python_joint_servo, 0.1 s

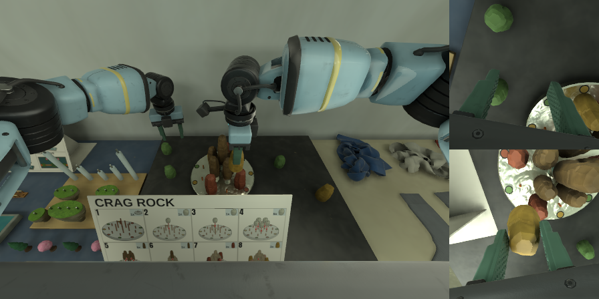R joints 121 18 -102 98 -74 82 -13, 434 -33 232, 0 0 -100, 100 0 0, 37. L joints 112 19 -118 55 110 -75 44, 622 208 137, 1 1 -100, 22 -98 -1, 58. Torso joints 492. Base. Head 0 46. Camera 128 0 567, 70 0 -72, 0 -100 0
right.servo_j([2.112, 0.307, -1.774, 1.707, -1.300, 1.428, -0.220])
right.gripper.move(0.037)
left.servo_j([1.951, 0.332, -2.053, 0.953, 1.925, -1.300, 0.765])
left.gripper.move(0.058)
torso.move(0.492)
base.move(0.000, 0.000, 0.000)
head.move(-0.001, 0.801)

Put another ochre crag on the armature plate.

right.servo_j([2.102, 0.139, -1.738, 1.505, -1.281, 1.459, -0.253])
right.gripper.move(0.001)
left.servo_j([1.938, 0.432, -2.049, 1.059, 1.818, -1.169, 0.570])
